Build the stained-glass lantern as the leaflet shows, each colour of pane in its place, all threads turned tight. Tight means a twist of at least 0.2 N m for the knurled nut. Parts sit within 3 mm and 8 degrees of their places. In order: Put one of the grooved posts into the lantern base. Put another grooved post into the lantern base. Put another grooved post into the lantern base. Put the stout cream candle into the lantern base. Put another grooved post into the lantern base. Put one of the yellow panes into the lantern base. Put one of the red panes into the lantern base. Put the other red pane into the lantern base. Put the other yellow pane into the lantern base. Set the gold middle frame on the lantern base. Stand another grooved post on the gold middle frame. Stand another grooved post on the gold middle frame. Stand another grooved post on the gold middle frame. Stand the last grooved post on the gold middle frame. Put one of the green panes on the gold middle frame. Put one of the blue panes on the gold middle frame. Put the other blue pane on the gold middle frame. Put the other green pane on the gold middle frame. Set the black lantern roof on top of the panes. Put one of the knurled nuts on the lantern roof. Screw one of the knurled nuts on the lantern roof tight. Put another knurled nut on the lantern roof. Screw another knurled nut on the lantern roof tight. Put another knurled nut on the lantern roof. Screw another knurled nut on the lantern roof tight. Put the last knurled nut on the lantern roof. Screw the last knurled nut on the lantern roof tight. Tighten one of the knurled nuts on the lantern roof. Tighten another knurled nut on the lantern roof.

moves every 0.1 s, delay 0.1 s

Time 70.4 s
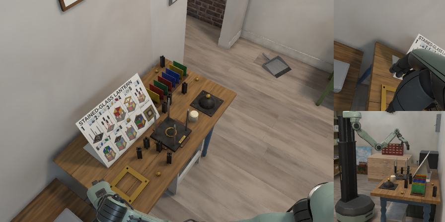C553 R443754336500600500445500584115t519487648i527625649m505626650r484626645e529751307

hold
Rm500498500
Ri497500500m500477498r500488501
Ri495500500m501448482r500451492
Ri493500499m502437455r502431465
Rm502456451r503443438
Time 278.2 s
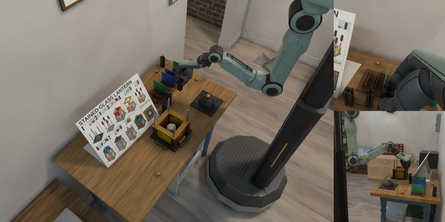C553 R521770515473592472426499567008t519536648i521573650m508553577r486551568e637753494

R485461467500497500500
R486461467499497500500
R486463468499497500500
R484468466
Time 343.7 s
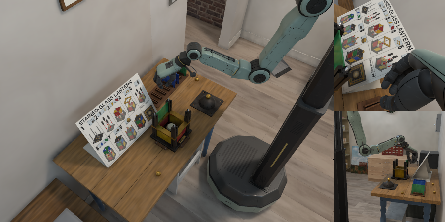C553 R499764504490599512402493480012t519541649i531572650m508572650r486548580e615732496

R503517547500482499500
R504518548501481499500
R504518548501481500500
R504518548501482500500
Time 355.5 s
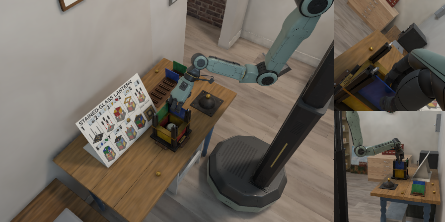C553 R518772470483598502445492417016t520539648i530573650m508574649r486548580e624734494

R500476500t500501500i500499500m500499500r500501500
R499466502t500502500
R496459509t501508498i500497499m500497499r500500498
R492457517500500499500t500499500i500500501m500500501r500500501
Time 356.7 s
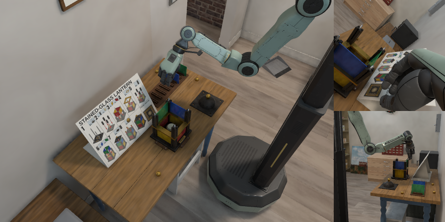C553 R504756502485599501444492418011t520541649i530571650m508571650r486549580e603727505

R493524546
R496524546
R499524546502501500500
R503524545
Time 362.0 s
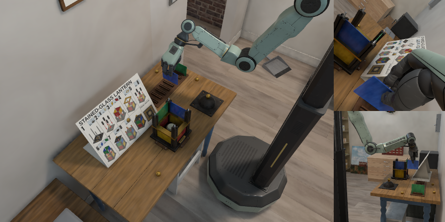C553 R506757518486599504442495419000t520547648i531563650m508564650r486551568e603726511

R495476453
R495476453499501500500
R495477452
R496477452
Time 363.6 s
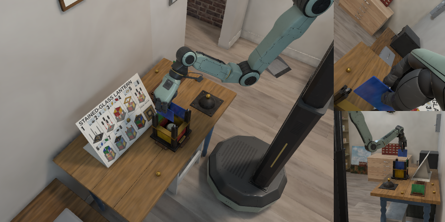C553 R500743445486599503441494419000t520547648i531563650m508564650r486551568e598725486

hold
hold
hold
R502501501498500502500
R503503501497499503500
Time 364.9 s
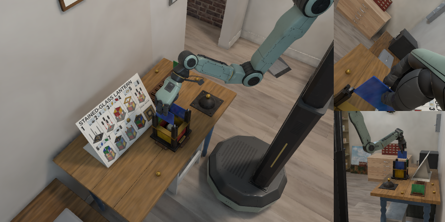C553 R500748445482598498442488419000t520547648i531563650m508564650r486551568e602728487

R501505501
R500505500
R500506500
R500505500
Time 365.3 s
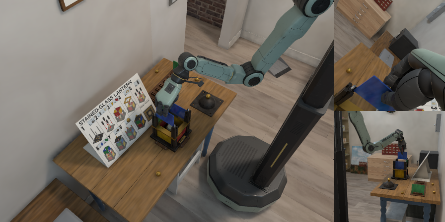C553 R500751445482598498442488419000t520547648i530564650m508564650r486552567e603728487

hold
R500500500
hold
hold
R500504500
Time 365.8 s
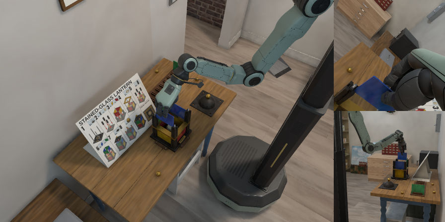C553 R500752445482598498442488419000t520547648i530564650m508564650r486552567e604728488

R500510500
R501517500
R500522500
R500525500
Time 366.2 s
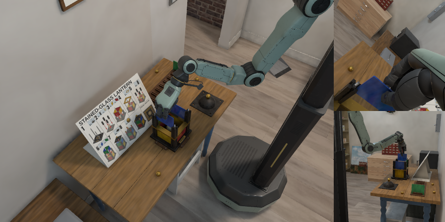C553 R500756445482598498442488419000t520547648i530564650m508564650r486552567e605729488

R501525500
R501522500
R500518500
R500512500
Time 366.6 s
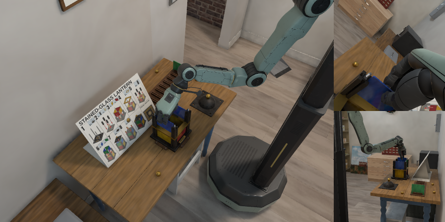C553 R501767445482598498442488419000t520547648i530564650m508564650r486552567e607729488

R500508500
hold
hold
hold
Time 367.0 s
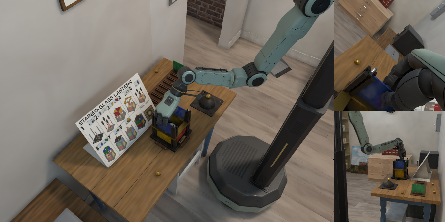C553 R500771445482598498442488419000t520547648i530564650m508564650r486552567e608730488

Rt502513496i499493498m500493497
Rt501505499i500498499m500498499
R501501500t500499500i500501500m499500500
Rm499501500
Rt500499500
Ri500501500m500501500
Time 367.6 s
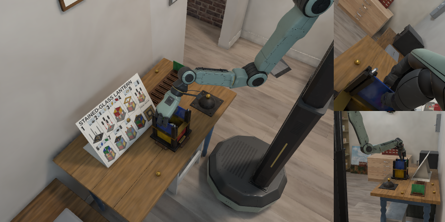C553 R501771445482598498442488419001t519545649i530565650m508566650r486552567e608730488

Rt500497500i500503500m500503500
Rt500493499i500509500m501508499r500499503
Rt500494500i500507500r500499506
Rt500497500m500504500r500499506
Rr500499507
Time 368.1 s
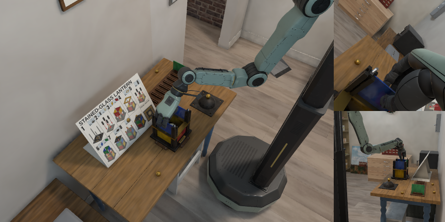C553 R501771445482598498442488419014t519540648i530573650m508573649r486551570e608730488

Rr500499506
Rr500498505
hold
hold
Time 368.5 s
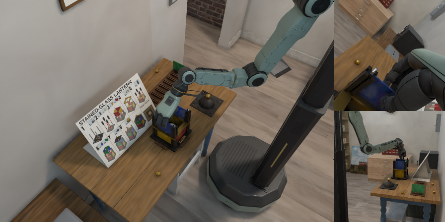C553 R501771445482598498442488419015t519539648i530573650m508573650r486549578e608730488

R500494501
R500487501t500505499i500497499m500498499r500500499
R499476503501500500500t500501500i500499500m500499500r500500501
R499468508t500503499i500499499m500498499r500501500
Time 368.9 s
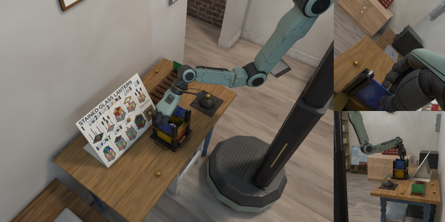C553 R501767445482598499442488419012t520541648i530572649m508572649r486548579e608730488

R497465520t501508498i500496499m500496499r500501497
R496469533501500499500t500499500i500501500m500501500r501500500
R495483544t500503499i500499500m500499500r500500499
R494498550t501507498i499496499m500496499r500500497
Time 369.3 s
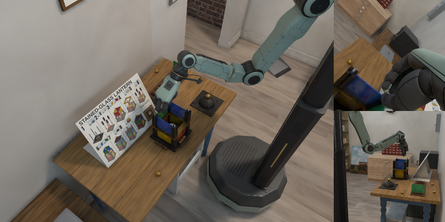C553 R499753456482598500442489419008t520544647i530571649m508571649r487549578e604728490

R494507551t501510497m500495498
R494510550501500499500r500500497
R495511550t499489503i501505502m500505502r500499504
R496512551501500499500t499488504i501505502
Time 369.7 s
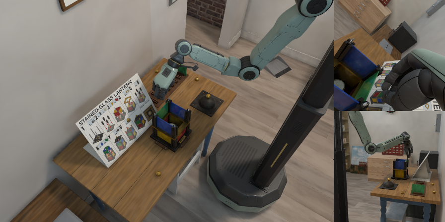C553 R496757479483598500442490419000t521552645i529567648m508567647r487549575e602728497

R498512551r500500504
R500511550501500499500
R502512550
R504512550
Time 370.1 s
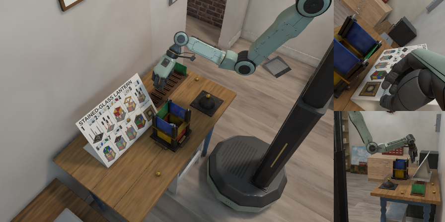C553 R496762502484599500442491419012t520541649i530572650m508572650r487548580e599726505

R506511550502501500500
R508511550
R511512549501500499500
R512512549
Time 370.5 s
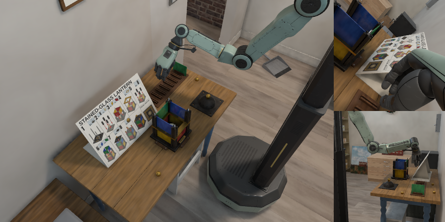C553 R499767524484599502442492419013t520540649i530572650m508572650r487548580e598724513

R514512548
R516511547502500499500
R517511547
R518511547
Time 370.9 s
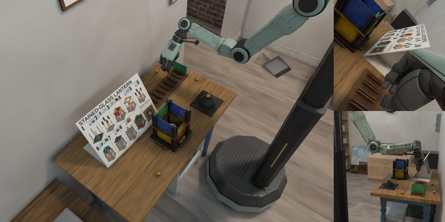C553 R506773546485599503442493419013t520540649i530572650m508572650r487548580e598722522

R519511547
R520511546
R519511545501500499500
R517512541
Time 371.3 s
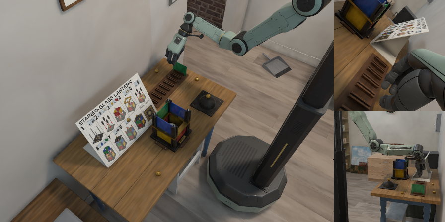C553 R514778567485599503442493419013t520540649i530572650m508572650r487548580e598718532

R513515531
R509518520502501499500
R504516510
R501511503
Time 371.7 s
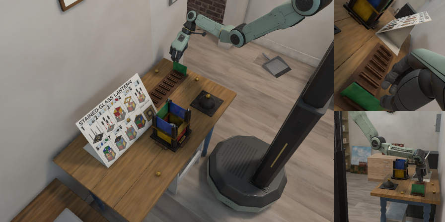C553 R519785579486599504442495419013t520540649i530572650m508572650r487548580e597712541

R500505501
hold
hold
hold
R503505497
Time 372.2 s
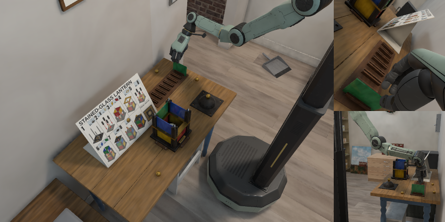C553 R519787580486599505442495419013t520540649i530572650m508572650r487548580e597711542

R506510495
R507516494
R507520494
R505518496499499500500
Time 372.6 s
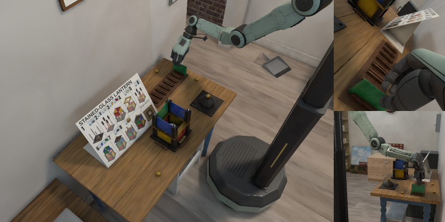C553 R522793578486599505442496419013t520540649i530572650m508572650r487548580e598713541

R502512499
R500505500
hold
hold
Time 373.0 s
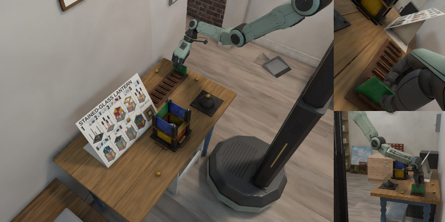C553 R523797577486599504442495418013t520540649i530572650m508572650r487548580e597712542

Rt500505500i500496500m500497500
R500500500t500506500i500495500m500495500
Rt500506500i500494500
Rt500506500i500494500m500495500
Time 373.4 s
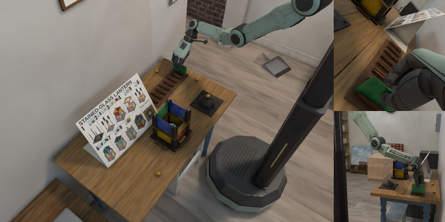C553 R523797577486599504442495418004t520545649i530568650m508568650r487548580e597712542

Rt500505500i500495500m500495500
Rt500500499i500499499m500498500
Rt500509497i499495498m500498498r500500499
Rt501517494i498493497m500495497r500500496
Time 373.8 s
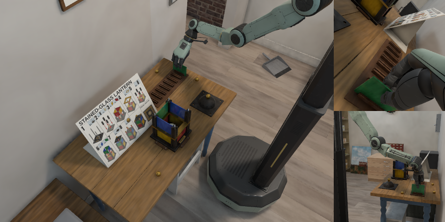C553 R523797577486599504442495418000t520546649i531565650m508565650r487548580e598712542

R500500500t502522492i498490496m499492496
Rt502520492m499492496r500500496
Ri498489496m499491496r500500497
Rr500500497
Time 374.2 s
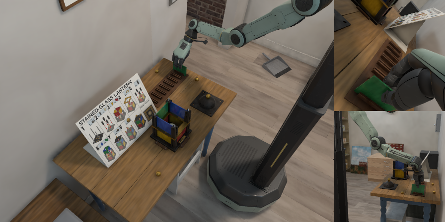C553 R523797577486599504442495419000t520548649i531565650m508566650r487549575e598712542

Rt502519493r500501497
hold
Rr500501497
R500497500
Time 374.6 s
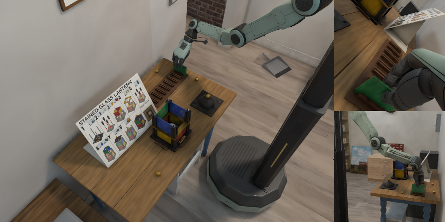C553 R523797577486599504442495419000t520548649i531564650m508565650r487549571e598712542

R500491500r500501497
R500486496500502500500
R500482489500505500500
R500480482500507500500r500501499
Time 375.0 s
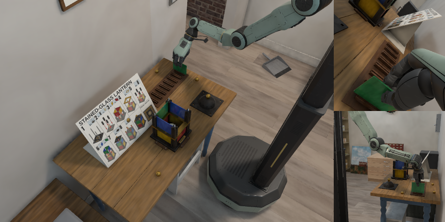C553 R523793576486599504440495420000t520548649i531564650m508565650r487551568e599714540

R500481475500508500500
R500482472500510500500
R499482470499511500500
R499480466499513500500
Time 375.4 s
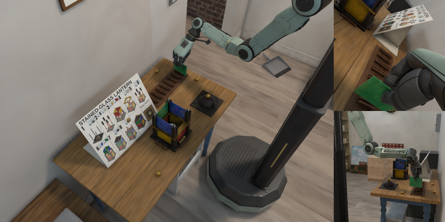C553 R523784565487599507430495429000t520548649i531564650m508565650r487551567e607724527

R499479462500514501500
R499477458500515501500
R499476454499516500500
R499477453499516500500
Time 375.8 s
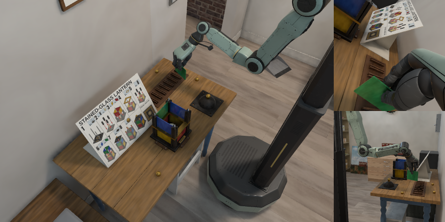C553 R522774548488599509416495447000t520548649i531564650m508565650r487551567e617731512

R499478452499516501500
R499479452500517501500
R499479452500517500500
R499478453499516500500
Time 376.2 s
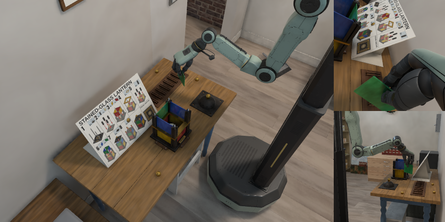C553 R522764526491599512405495470000t520548649i531564650m508565650r487551567e628734499

R499479454499516501500
R499480456499515501500
R499481458499514500500
R499482459499514500500t503520493
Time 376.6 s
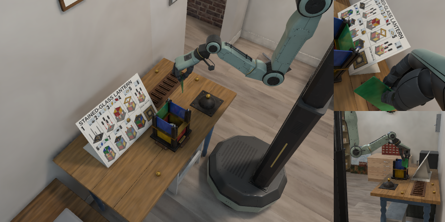C553 R522755506493599514400494494000t520548649i531564650m508565650r487551567e634734495

R498481458499514500500
R498481458500514500500
R498481457500515500500
R499482455499515500500
